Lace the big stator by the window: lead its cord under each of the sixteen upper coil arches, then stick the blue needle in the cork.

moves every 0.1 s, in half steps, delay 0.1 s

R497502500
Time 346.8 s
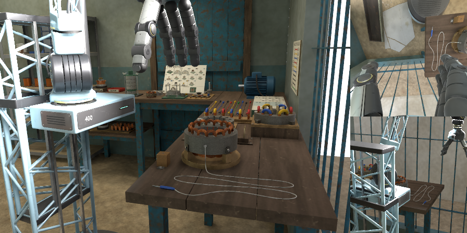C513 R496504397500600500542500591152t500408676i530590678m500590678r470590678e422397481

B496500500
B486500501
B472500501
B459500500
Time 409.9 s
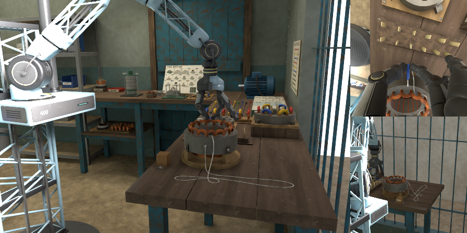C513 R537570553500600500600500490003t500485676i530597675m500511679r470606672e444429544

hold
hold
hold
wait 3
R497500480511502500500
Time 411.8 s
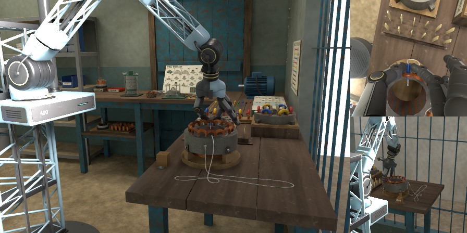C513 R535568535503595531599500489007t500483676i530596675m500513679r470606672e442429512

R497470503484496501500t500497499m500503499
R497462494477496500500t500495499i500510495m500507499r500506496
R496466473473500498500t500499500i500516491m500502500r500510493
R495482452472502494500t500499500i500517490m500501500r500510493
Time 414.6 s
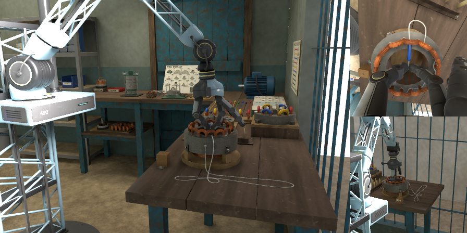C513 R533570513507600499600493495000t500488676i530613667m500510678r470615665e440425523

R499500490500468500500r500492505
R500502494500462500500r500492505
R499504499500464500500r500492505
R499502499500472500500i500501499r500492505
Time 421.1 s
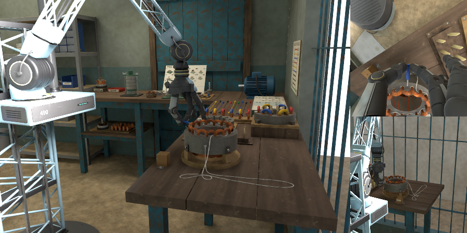C513 R507570542500600500577500564003t500484677i530594676m500510678r470595676e427415528

R530500465515504513500
R533498457520502517500
R533496457522502517500
R530496459524502516500
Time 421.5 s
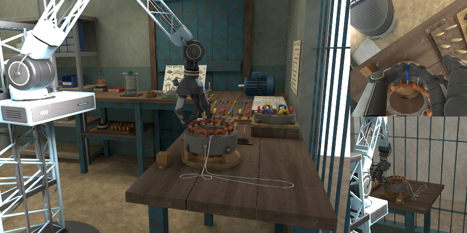C513 R514569534488598514578501562003t500484677i530594676m500510678r470595676e435422515

R522498471518500513500
R513500482511500509500
R506502492t500505498m500493497
R502502493t500499500m500499500
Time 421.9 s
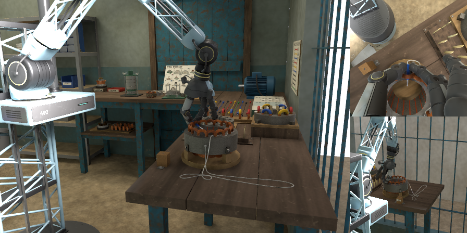C513 R517568531482596523578500562003t500484677i530594676m500510678r470595676e439427509

Rm500501500
Rt500499500
R499492499497498497500m500501500
R496474501493496493500t500499500i500502499m500502500r500502499
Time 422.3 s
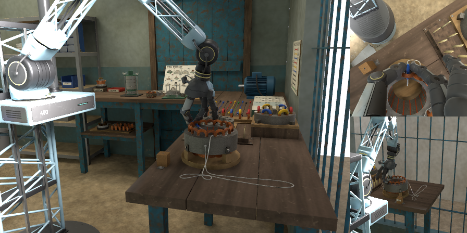C513 R517568530482596523578500562006t500482677i530594676m500512679r470595676e439428508

R499462496487496487500t500495499i500506498m500506499r500505497
R509462483483498483500t500499499i500515492m500502499r500516491
R523476469485500479500t500499499i500517491m500502499r500520488
R530496457486502474500i500516490m500501500r500520488
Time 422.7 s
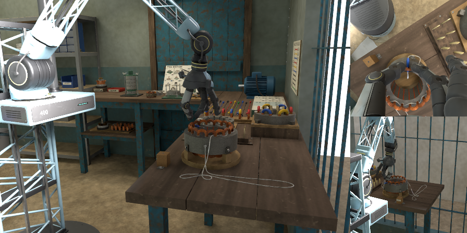C513 R519561528492599513577498564012t500480676i530603672m500516678r470604671e433421513

R530516457489502477500t500501500i500514490r500513491
R523534466489500486500i500512490r500509493
R516538479i500509493r500505496
R507530490497500497500r500503497
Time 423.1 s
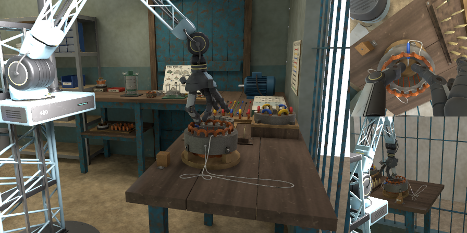C513 R525565520504600505577493563012t500481676i530620660m500516678r470619662e431420514

R500514494i500503498r500505496
R497506497
hold
hold
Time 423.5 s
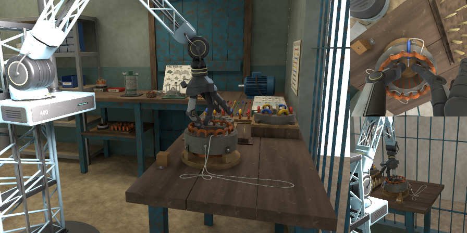C513 R525567520505600505577493563012t500481676i530625657m500516678r470624658e433421514

R499504499500498500500
R500514500500494500500
R501522499500492500500t500502500m500499500
R501520499500494500500t500505500m500496500
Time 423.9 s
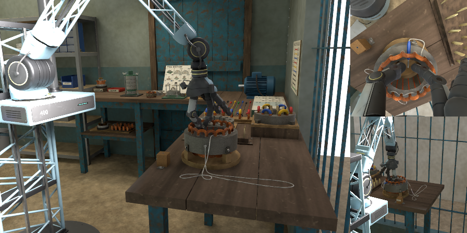C513 R526569520505600505575493566012t500481676i530625657m500516678r470624657e434422513

R500512497t500505500
R499506499t500505500m500496500
Rt500505500m500496500
Rt500505500m500496500
